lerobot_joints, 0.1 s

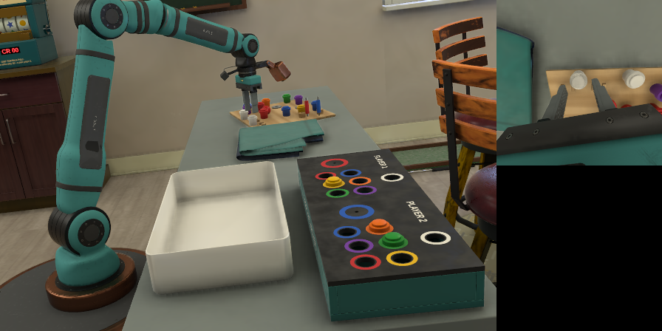R joints -35 15 97 0 68 15, 656 416 811, -1 0 -100, -34 94 0, 45. Base. Camera 393 -1473 1238, 11 94 -32, 98 -16 -12
{"j1.pos": -34.9, "j2.pos": 15.1, "j3.pos": 96.9, "j4.pos": 0.1, "j5.pos": 68.2, "j6.pos": 14.9, "grip.pos": 40, "forward.pos": 0.0, "left.pos": 0.0, "turn_left.pos": 0.0}

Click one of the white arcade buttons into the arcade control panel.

{"j1.pos": -34.9, "j2.pos": 15.0, "j3.pos": 97.2, "j4.pos": 0.1, "j5.pos": 67.6, "j6.pos": 14.7, "grip.pos": 40, "forward.pos": 0.0, "left.pos": 0.1, "turn_left.pos": 0.0}
